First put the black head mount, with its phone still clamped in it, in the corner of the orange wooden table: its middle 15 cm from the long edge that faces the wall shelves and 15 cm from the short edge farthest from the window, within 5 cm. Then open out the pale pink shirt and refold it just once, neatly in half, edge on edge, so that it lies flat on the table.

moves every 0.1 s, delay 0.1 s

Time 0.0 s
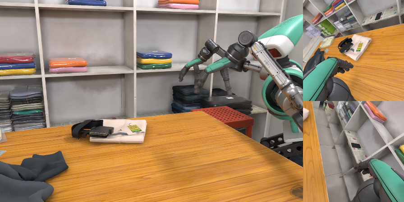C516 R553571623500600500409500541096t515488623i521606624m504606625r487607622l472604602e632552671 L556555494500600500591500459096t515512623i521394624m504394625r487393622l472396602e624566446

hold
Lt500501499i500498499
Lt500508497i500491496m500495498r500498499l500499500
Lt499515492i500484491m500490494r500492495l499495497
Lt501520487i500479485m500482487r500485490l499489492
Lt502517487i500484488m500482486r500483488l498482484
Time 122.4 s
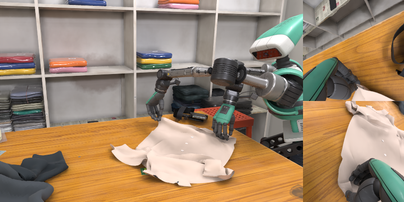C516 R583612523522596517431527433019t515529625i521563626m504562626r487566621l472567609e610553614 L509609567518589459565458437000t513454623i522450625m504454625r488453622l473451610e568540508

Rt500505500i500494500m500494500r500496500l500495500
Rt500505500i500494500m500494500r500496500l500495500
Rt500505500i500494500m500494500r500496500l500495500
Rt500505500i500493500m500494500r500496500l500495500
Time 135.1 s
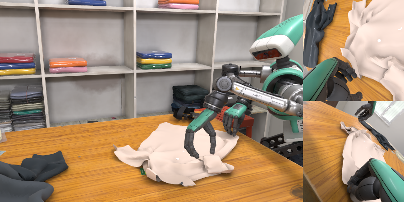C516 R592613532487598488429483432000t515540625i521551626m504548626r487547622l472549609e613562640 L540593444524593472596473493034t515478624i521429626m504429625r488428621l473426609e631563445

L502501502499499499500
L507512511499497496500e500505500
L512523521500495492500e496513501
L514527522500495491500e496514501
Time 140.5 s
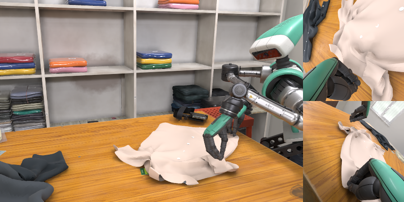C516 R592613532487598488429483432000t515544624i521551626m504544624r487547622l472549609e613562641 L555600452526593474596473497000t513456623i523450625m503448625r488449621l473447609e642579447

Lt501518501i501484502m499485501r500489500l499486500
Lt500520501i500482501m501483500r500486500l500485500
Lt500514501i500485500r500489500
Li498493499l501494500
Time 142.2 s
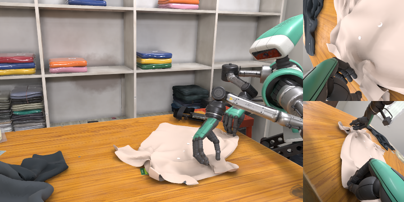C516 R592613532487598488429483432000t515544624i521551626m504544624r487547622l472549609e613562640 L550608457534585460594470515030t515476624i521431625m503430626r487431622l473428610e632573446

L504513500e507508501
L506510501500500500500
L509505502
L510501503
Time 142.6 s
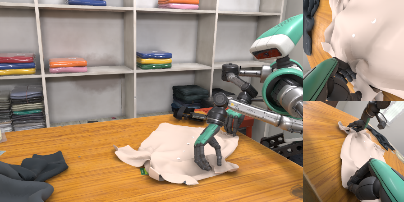C516 R592613532487598488429483432000t515544624i521551626m504544624r487547622l472549609e613562640 L551612457534585460594470515030t515476624i521431625m503430626r487431622l473428610e634575446

L511500502
L509500501
L505500501
hold
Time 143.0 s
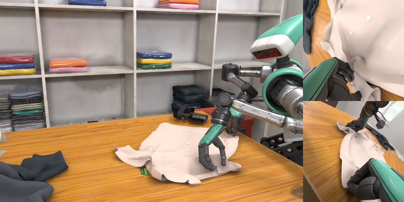C516 R592613532487598488429483432000t515544624i521551626m504544624r487547622l472549609e613562640 L555612458534585460594470515030t515476624i521431625m503430626r487431622l473428610e637577446

hold
Li501500501
L502500500499500504500
L503501499498500510500
L505502499497500515500
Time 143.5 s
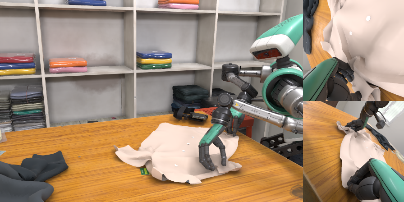C516 R592613532487598488429483432000t515544624i521551626m504544624r487547622l472549609e613562640 L555612458531586460595473515030t515476624i521431626m503430626r487431622l473428610e641578446

L505502498497500516500
L504502499498500513500i500499500
L502501500499501507500
hold
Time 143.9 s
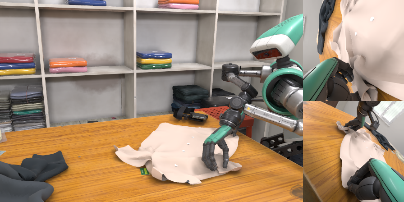C516 R592613532487598488429483432000t515544624i521551626m504544624r487547622l472549609e613562640 L556613458513589457598493516030t515476624i522431626m503430626r487431622l473428610e651582448

hold
Lt500496501i500506500m501506500r500506500l500505500
hold
Lt500495500i500507499m500506499r500506500l500505500
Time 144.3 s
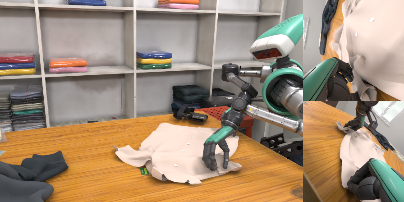C516 R592613532487598488429483432000t515544624i521551626m504544624r487547622l472549609e613562640 L556613458512589457599493515028t515475624i521432626m504432626r487432622l473429610e651582449

Lt500494499i500507499m500506499r500506500l500506500
Lt500494500i500506500m500505500r500506500l500506500
Lm500505500r500506500l500506500
Lt500496500i500505500m500505500r500506499l500506500
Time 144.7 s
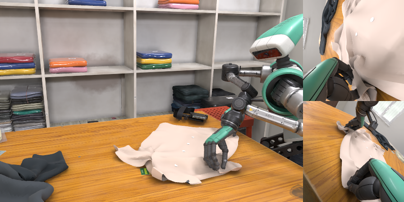C516 R592613532487598488429483432000t515544624i521551626m504544624r487547622l472549609e613562640 L556613458513589457599493515013t515468624i521441625m504440625r487440622l473437610e651582449

Lt500494500i500506500m500505500r500506499l500506500
Lt500494500i500506500m500505500r500506500l500506499
Lt501494500i500507499m500505500r500505500l500506499
Lt501492499i499507498m500506499r500505500l500506500
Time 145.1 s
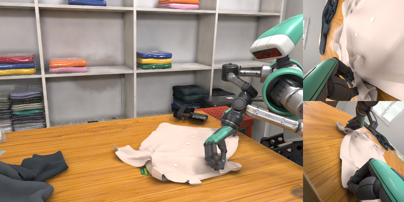C516 R592613532487598488429483432000t515544624i521551626m504544624r487547622l472549609e613562640 L556613458513589457599493515003t514464625i522447626m504445626r487449622l473446609e651582449

Lt500490499m500507499r500504500
Lt500495499m500507499l500503500
Lt502478492i499510496m501507496
Lt505462481i498519491m501511493
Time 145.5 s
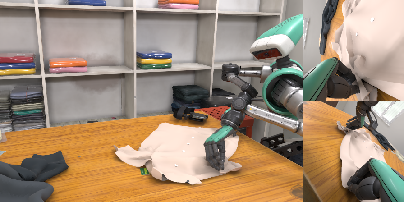C516 R592613532487598488429483432000t515544624i521551626m504544624r487547622l472549609e613562640 L556612458513589457599493515000t515464626i521449626m503448627r487453622l472451609e651582448

Lt507451470i497526486m502514491
Lt507452471i497526487
L500501499m503513493
L501498499
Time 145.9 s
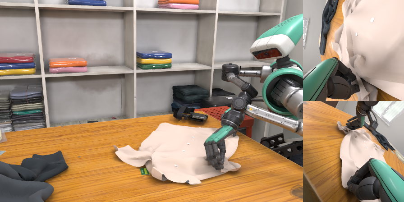C516 R592613532487598488429483432000t515544624i521551626m504544624r487547622l472549609e613562640 L556612458513589457599493515000t515461625i521449626m502450625r487453622l472451609e651582448

L502491499i497527486
L503486499
L505483498502501501500e504499501
L507481498504502501500
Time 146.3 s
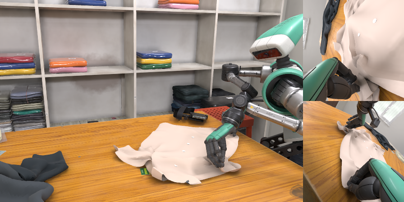C516 R592613532487598488429483432000t515544624i521551626m504544624r487547622l472549609e613562640 L557609458513589457599493515000t515461625i521448626m505451625r487453622l472451609e651582449

L509481497505504501500
L507485498505503501500
hold
hold
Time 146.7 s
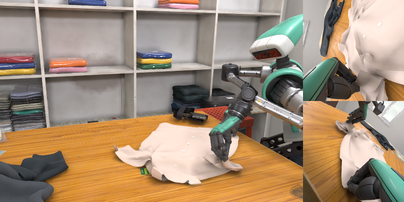C516 R592613532487598488429483432000t515544624i521551626m504544624r487547622l472549609e613562641 L560602457509592463599494510000t515461625i521448626m505451625r487453622l472451609e654584450

hold
L513493495502502502500
L526486490504505505500
L535486487505506508500
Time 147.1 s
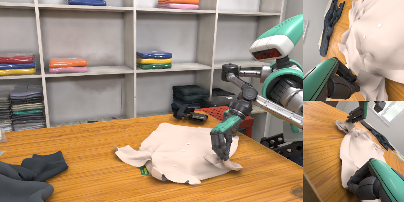C516 R592613532488598488429483432000t515544624i521551626m504544624r487547622l472549609e613562640 L563601456507593464600495509000t515461625i521448626m505451625r487453622l472451609e660587453

L536492487505506508500
L536502487505507508500
L535510487505508507500
L532516489505507507500
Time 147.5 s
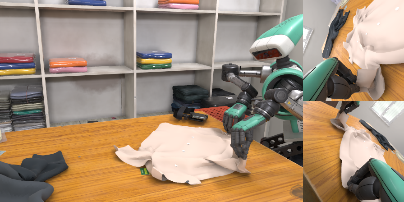C516 R592613532487598488429483432000t515544624i521551626m504544624r487547622l472549609e613562641 L575598451495595470600505501000t515460625i521448626m505451625r487453622l472451609e673595463

L528518490505506506500
L523519492504505504500
L519519493503504502500
L517519495503503501500
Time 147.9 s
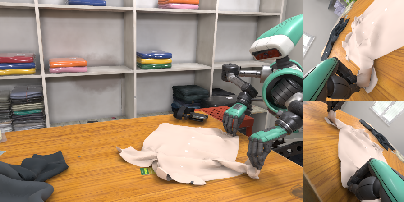C516 R592613532487598488429483432000t515544624i521551626m504544624r487547622l472549609e613562641 L585605447484596477599514492000t515460625i521448626m505451625r487453622l472451609e684603479

L515517495502502501500
L509511497
hold
hold
